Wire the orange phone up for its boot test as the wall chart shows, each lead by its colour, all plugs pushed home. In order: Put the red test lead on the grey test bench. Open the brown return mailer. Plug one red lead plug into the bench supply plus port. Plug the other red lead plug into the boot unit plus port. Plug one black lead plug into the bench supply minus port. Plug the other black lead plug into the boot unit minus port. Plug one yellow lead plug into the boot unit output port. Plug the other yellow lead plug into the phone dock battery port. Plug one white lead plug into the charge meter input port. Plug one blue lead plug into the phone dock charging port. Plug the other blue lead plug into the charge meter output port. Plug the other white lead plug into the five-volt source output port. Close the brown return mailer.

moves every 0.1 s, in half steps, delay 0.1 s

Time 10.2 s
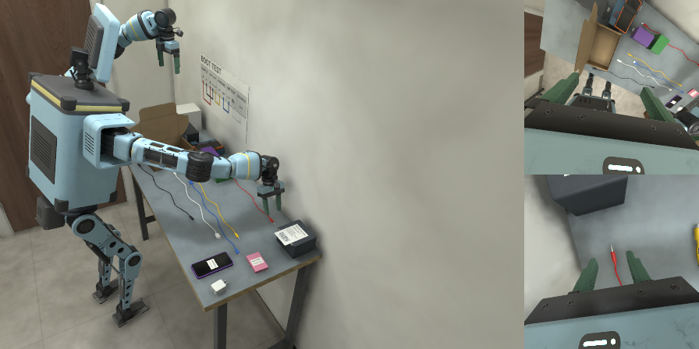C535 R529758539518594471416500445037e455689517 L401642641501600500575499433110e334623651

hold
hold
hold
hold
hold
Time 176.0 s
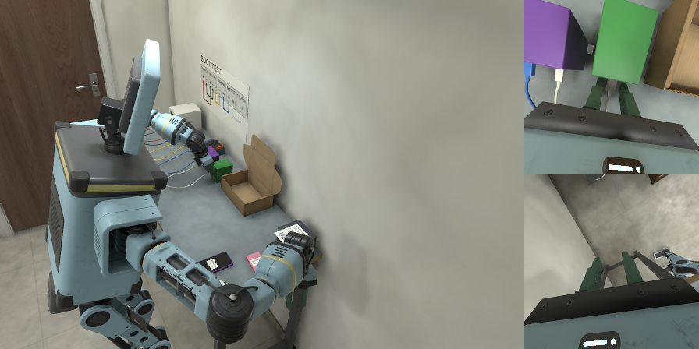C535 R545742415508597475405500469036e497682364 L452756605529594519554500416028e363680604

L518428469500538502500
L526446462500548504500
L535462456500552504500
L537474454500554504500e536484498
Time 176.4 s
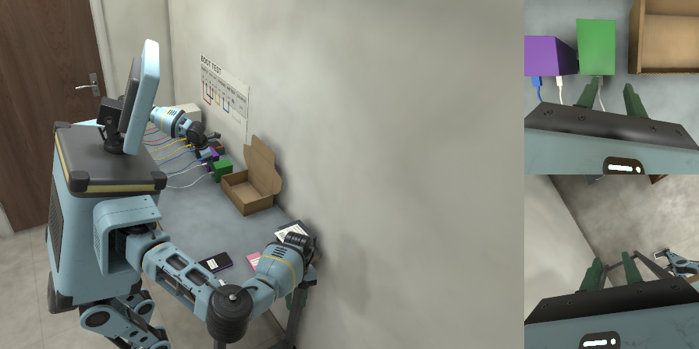C535 R545742415508597475405500469036e497682364 L456743599533594511530500405045e364676604

L539480452500554504500e542486497
L539486452500552504500e546492495
L541492450500554504500e549498493
L541498448500554504500e555500489
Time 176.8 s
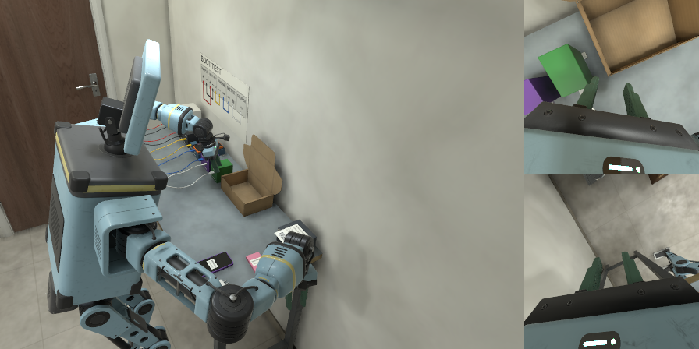C535 R545742415508597475405500469036e497682364 L465738587531595496485501401045e376674602

L541498448502552502500
L539496448502552502500
L539492450502554504500
L539488452502554502500
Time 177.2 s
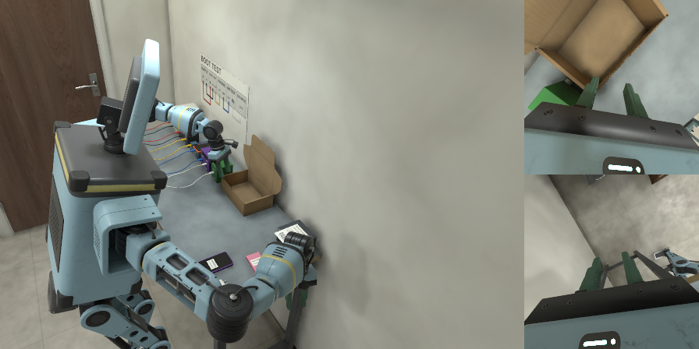C535 R545742415508597475405500469036e497681365 L474737576525596485447501415045e388674599

L537492452502554502500
L533500456504550502500e558500475
L524524471502534502500e543508481
L513544485502518500500e525520487
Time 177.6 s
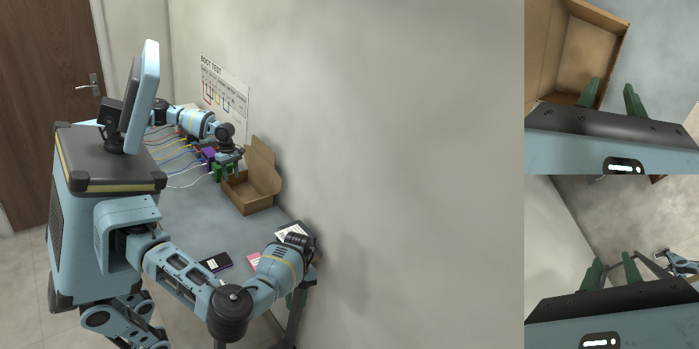C535 R545742415508597475405500469036e497682365 L482737566516597479419501441045e400675594

L504536494
hold
L500502502500500500500
hold
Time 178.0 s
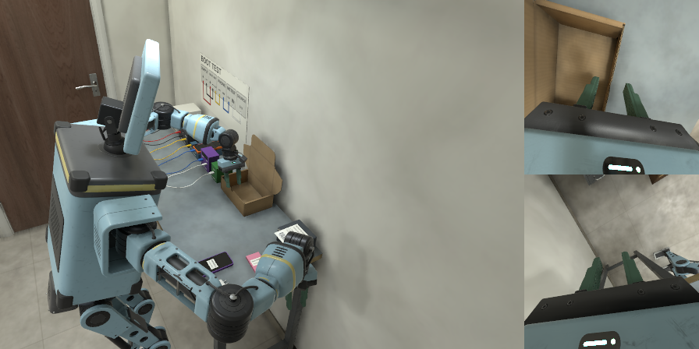C535 R545742415508597475405500469036e497681365 L483743565515597479416501445045e402677593

hold
hold
hold
L498524504
L498550506498500500500
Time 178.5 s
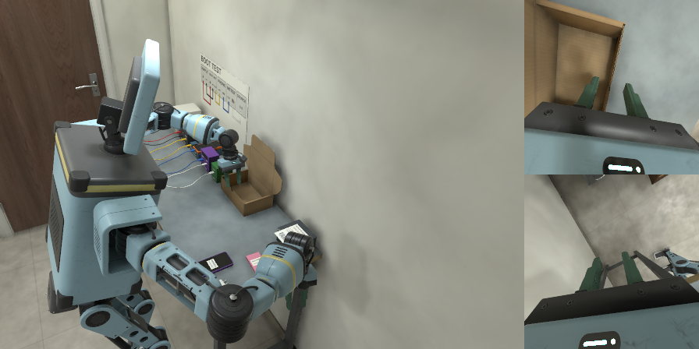C535 R545742415508597476405500469036e497681364 L483744566515597479416501446045e402678593

L498564504
L500560500
L500554500e508522494
L500546500
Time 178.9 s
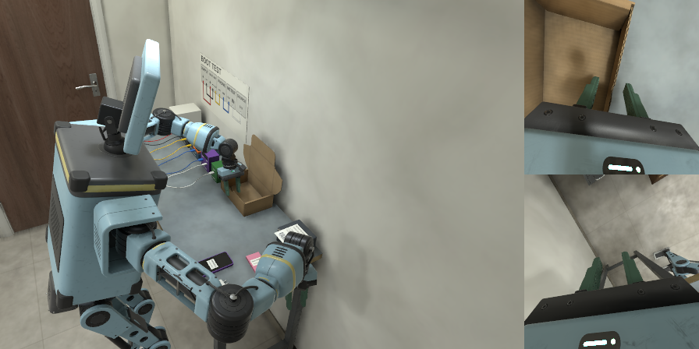C535 R545742415508597475405500469036e497681365 L483756566514596478416500446045e402684593

L500526500
hold
L500500500
hold
L500500500500500502460
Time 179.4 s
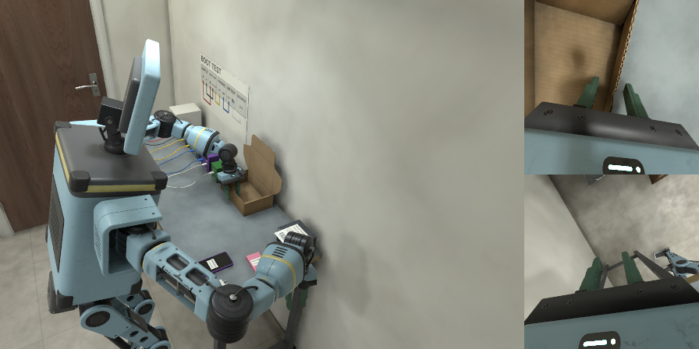C535 R545742415508597476405500469036e497682364 L483761566515596478416500446045e403687592

L500500500500500500460
L500500500500500500460
L500500500500500500472
hold
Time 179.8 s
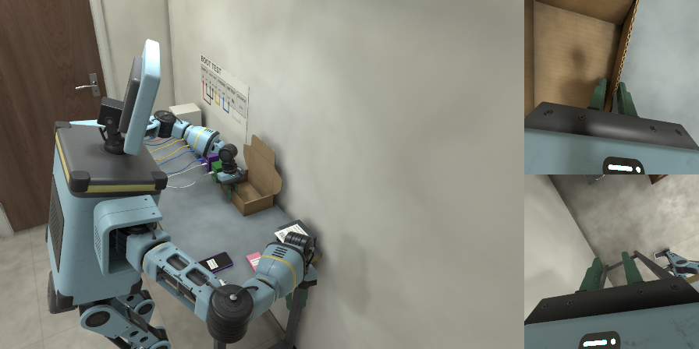C535 R545742415508597475405500469036e497682364 L483761566514597478416500446013e403687592

hold
hold
hold
L498464496
L492428494500498500500
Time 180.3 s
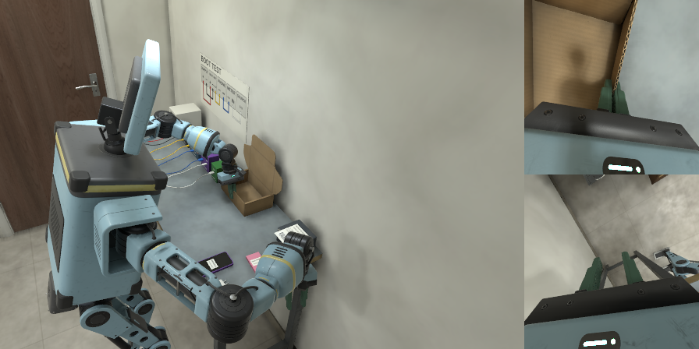C535 R545742415508597475405500469036e497682364 L483761566514597478416500446003e403687592

L486406493500496500500e481448515
L477404491500494500500e475446515
L462406492500490500500e461450520
L448416497500482500500e447454523
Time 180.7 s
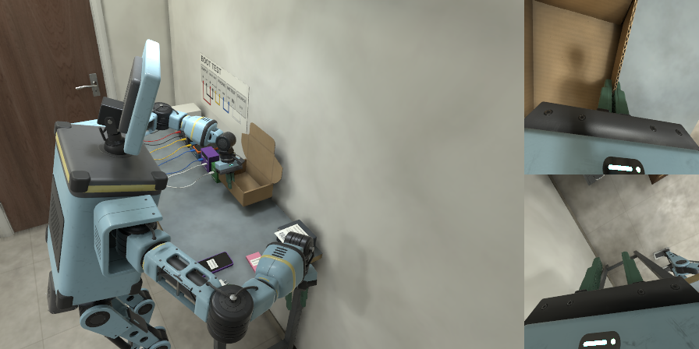C535 R545742415508597476405500470036e497681364 L479740564515597479418500442003e396674596

L431440516500470502500
L422454537500462500500
L417478555500456500500
L422492565500454502500
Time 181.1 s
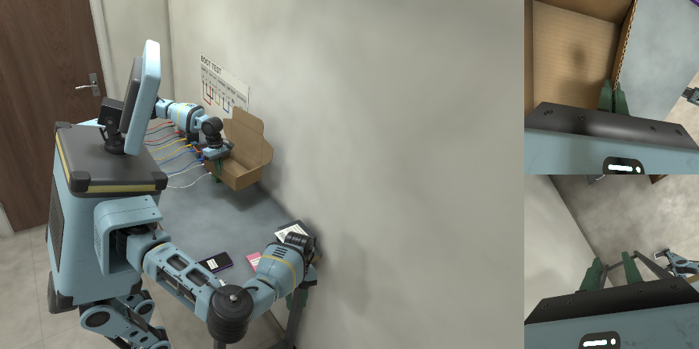C535 R545742415508597476405500469036e497682364 L463728569520596483435500424003e377670602

L424500572500452502500e403500510
L423502573500452500500e402502504
L425502574500454500500e408504498
L423506573500452502500
